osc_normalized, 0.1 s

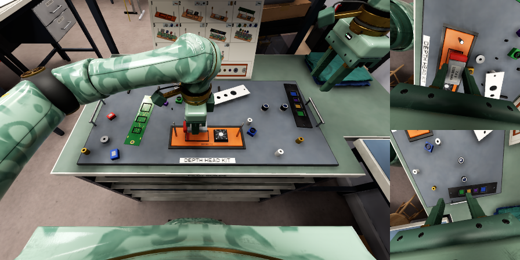R 495 -335 188, 1 1 -100, 100 0 1, 49. L 423 0 79, 0 1 -100, 100 2 0, 34. Base. Head 0 58. Camera 172 0 453, 53 0 -85, 0 -100 0

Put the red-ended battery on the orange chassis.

[0.000, 0.000, 0.000, 0.000, 0.000, 0.000, 0.11, -0.003, -0.007, -0.036, 0.000, 0.000, 0.000, 0.56, 0.000, 0.000, 0.000, 0.000, 0.000]
